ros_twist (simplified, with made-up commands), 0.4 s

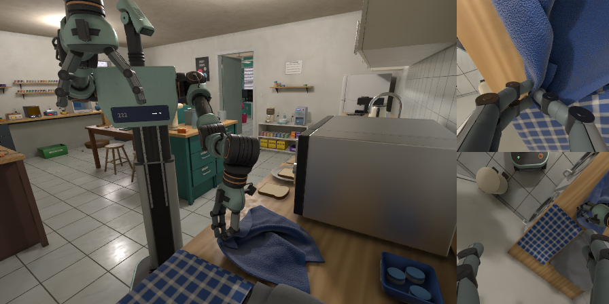R 623 13 1330, 0 0 -100, 0 100 0, 126, tips 0 -75 146, 12 74 147, -12 74 147. L 635 247 973, -6 -21 -98, 92 38 -14, 0, tips 0 9 146, 12 -7 148, -12 -6 147. Camera 1132 167 1347, -94 19 -29, 21 98 -3

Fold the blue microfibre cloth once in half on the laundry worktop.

right_twist: {linear: {x: 0.001, y: 0.000, z: 0.000}, angular: {x: 0.00, y: 0.00, z: 0.00}}
right_gripper: {position: 0.126}
right_thumb: {thumb_x: 0.000, thumb_y: 0.000, thumb_z: 0.000}
right_index: {index_x: 0.000, index_y: 0.000, index_z: 0.000}
right_middle: {middle_x: 0.000, middle_y: 0.000, middle_z: 0.000}
left_twist: {linear: {x: -0.044, y: -0.005, z: -0.019}, angular: {x: -0.19, y: -0.16, z: 0.45}}
left_gripper: {position: 0.000}
left_thumb: {thumb_x: 0.000, thumb_y: 0.000, thumb_z: 0.000}
left_index: {index_x: 0.000, index_y: 0.000, index_z: 0.000}
left_middle: {middle_x: 0.000, middle_y: 0.000, middle_z: 0.000}
